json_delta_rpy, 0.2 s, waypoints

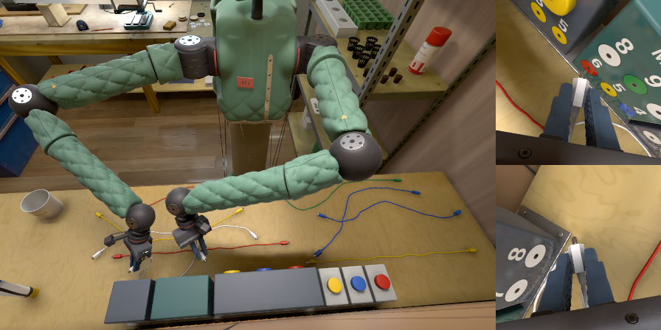R 747 -471 1044, 54 -28 -80, -70 -68 -23, 15. L 734 -225 1113, 55 21 -81, 56 -81 17, 15. Base. Camera 928 -90 1909, -57 4 -82, 5 100 2

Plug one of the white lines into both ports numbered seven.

{"right": {"position": {"x": -3.4, "y": 30.2, "z": 0.0}, "rotation": {"roll": 2.4, "pitch": -2.1, "yaw": 17.8}, "grip": 0.00}, "left": {"position": {"x": 7.9, "y": -40.5, "z": 0.0}, "rotation": {"roll": -2.0, "pitch": -1.0, "yaw": -12.8}, "grip": 0.00}, "base": {"forward": 0.3, "left": 0.1, "turn_left": 0.0}}
